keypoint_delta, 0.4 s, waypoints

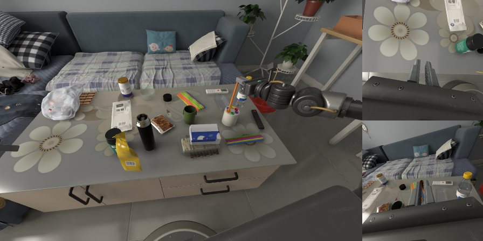R 274 343 603, -35 21 91, 93 0 36, 8. L -578 413 273, 3 87 50, 100 0 -6, 14. Base. Camera 1098, 0 71 70, 100 0 0

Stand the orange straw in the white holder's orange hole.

R500510499496501499504501502 B500500500
